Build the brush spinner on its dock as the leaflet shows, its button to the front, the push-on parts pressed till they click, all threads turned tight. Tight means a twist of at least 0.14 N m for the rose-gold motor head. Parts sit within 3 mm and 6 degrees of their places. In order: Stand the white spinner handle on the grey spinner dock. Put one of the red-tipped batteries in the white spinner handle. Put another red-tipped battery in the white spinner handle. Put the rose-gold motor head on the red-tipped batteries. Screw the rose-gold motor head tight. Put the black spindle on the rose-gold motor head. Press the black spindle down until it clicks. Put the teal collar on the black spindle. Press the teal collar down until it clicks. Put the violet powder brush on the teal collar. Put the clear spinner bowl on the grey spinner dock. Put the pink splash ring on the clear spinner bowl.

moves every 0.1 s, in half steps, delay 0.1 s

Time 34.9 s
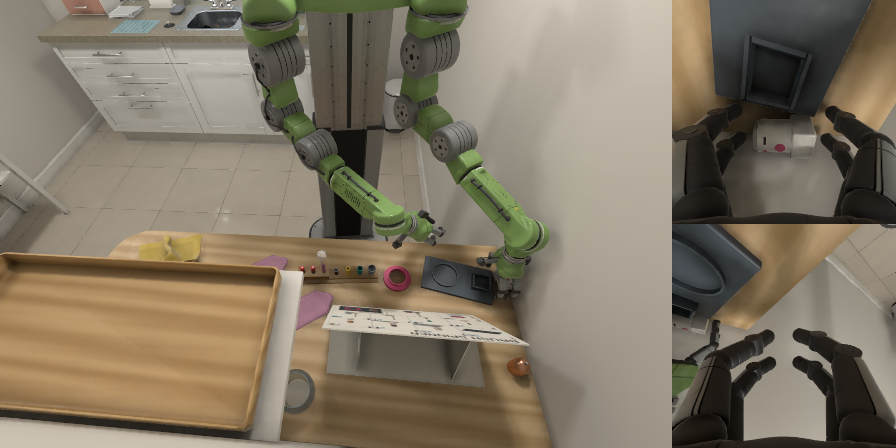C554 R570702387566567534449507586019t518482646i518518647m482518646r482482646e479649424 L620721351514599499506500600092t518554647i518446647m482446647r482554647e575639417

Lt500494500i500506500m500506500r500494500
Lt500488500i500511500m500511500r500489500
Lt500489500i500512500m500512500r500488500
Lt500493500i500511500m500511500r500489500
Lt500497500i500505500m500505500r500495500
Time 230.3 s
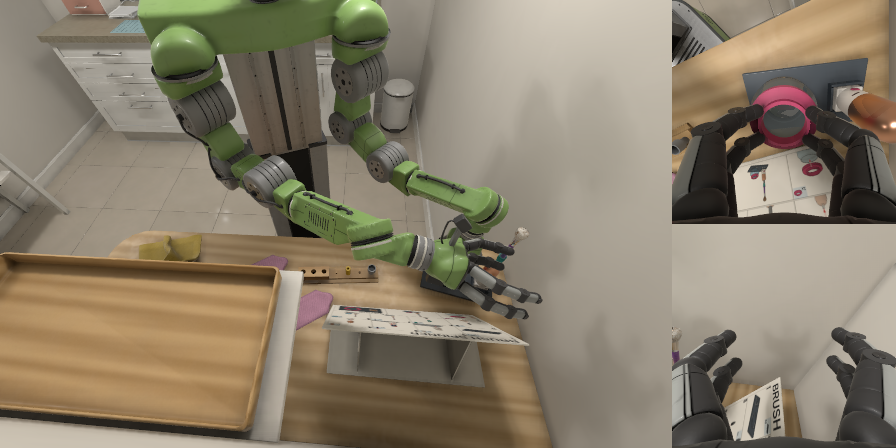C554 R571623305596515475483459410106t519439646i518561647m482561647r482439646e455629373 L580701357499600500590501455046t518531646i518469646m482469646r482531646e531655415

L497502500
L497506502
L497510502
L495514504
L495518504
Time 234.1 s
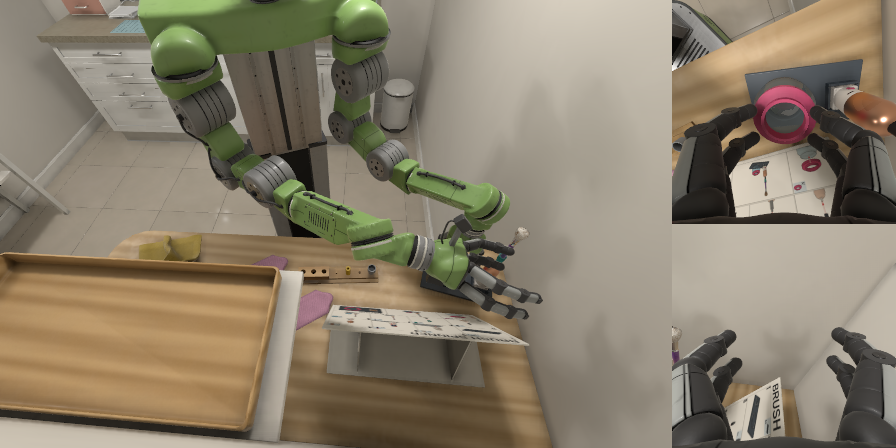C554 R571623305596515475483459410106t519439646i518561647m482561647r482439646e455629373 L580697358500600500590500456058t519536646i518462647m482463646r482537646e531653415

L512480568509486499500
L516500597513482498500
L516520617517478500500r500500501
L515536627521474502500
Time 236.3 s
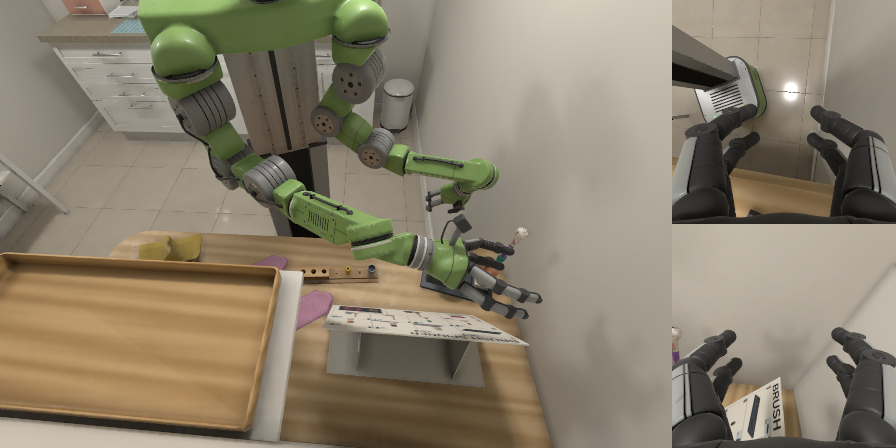C554 R571623305596515475483459410106t519439646i518561647m482561647r482439646e455629373 L586712420487593533599515499058t519537646i518462647m482463646r482537647e525657433

done
